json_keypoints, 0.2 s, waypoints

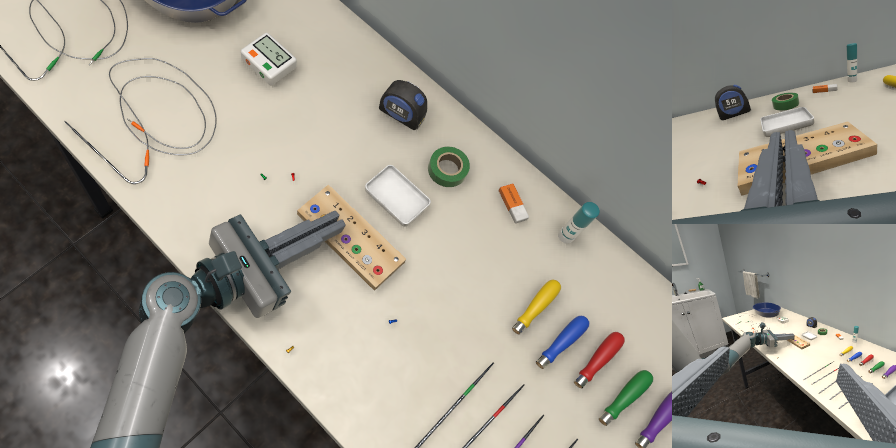R 596 -19 402, -18 95 -27, 97 13 -21, 128. L 487 733 39, 80 56 -20, 57 -82 -4, 5. Camera 440 331 934, 5 41 -91, 100 2 7
{"right": {"points": [617.8, -132.3, 434.0, 524.2, -28.1, 417.5, 667.5, -9.5, 385.9]}, "left": {"points": [391.2, 664.9, 63.5, 494.3, 722.4, 38.6, 480.2, 742.7, 39.5]}}

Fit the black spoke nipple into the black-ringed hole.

{"right": {"points": [617.7, -132.4, 434.0, 524.1, -28.2, 417.5, 667.5, -9.6, 385.9]}, "left": {"points": [391.4, 664.1, 59.3, 493.2, 723.3, 34.4, 481.8, 739.8, 35.1]}}
